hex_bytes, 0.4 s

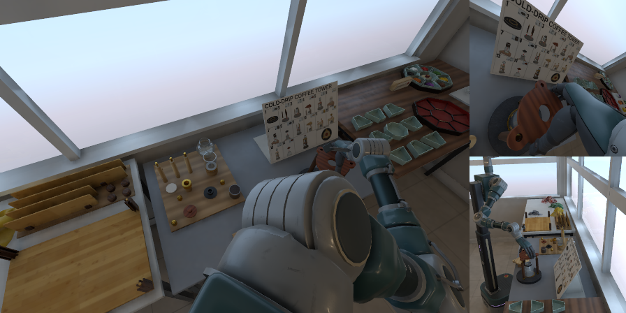R 374 643 456, 1 100 -3, 15 2 99, 96, tips 16 -16 121, 21 113 121, 4 110 124, -12 106 122, -28 103 103. Base. Head -61 53. Camera 844, 0 80 60, 100 0 0

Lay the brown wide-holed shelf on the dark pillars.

800807873800800800000800800800800800800800800800800800800800800800800800800800800
